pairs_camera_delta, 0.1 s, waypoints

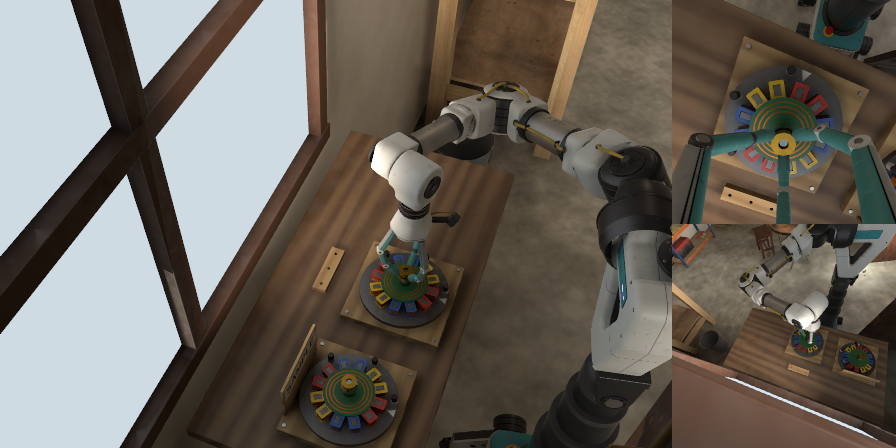R 151 100 1591, 0 64 77, -50 67 -55, 24, tips 0 -19 199, 15 9 199, -17 9 199. Base. Camera 1386, 0 -64 -77

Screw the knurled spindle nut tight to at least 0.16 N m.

position x=+0 y=-1 z=+0 rotation rx=+0.1 ry=-0.2 rz=-0.5 grip=-14 thumb thumb_x=+0 thumb_y=+0 thumb_z=+0 index index_x=+0 index_y=+0 index_z=+0 middle middle_x=+0 middle_y=-1 middle_z=+0 | base forward=+0 left=+0 turn_left=+0.0
